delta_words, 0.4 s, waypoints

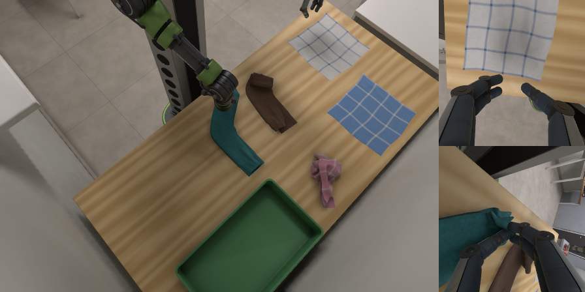R 41 925 558, 16 70 70, 14 -72 68, 0, tips 0 -10 144, 12 2 146, -12 2 147. L 380 846 884, 19 98 -9, -73 8 -68, 30, tips 0 24 145, 12 -23 146, -12 -23 146. Base. Camera 1750, 1 94 33, 100 -1 0

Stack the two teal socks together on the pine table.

R left 3 near 17 tipaway 4 open 1t500522488i500483490m500481489 L right 0 close 1t500500500i500500500m500499500 B500499500
